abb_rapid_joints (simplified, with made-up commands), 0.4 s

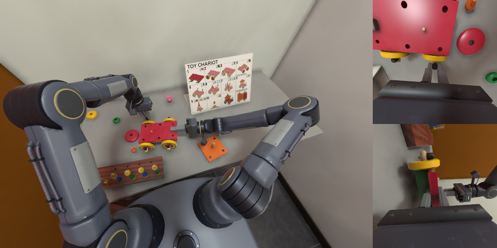R joints 57 60 44 120 49 33 -62, 414 -68 76, 25 96 -14, 4 14 99, 17. L joints -24 49 -11 78 -3 60 3, 531 46 81, -6 -13 -99, 25 96 -14, 13. Torso joints 487. Base. Camera 42 -22 670, 54 -17 -82, -29 -96 0
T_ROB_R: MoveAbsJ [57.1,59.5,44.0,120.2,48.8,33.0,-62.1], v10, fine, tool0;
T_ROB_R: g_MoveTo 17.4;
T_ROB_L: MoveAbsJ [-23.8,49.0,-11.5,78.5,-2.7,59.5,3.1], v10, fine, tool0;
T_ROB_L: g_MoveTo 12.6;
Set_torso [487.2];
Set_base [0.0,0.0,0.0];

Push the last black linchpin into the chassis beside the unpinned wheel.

T_ROB_R: MoveAbsJ [57.5,60.0,44.2,120.0,48.8,33.6,-62.4], v10, fine, tool0;
T_ROB_R: g_MoveTo 7.3;
T_ROB_L: MoveAbsJ [-23.6,49.8,-11.4,79.0,-2.7,58.1,3.1], v30, fine, tool0;
T_ROB_L: g_MoveTo 0.0;
Set_base [0.1,-0.1,0.0];
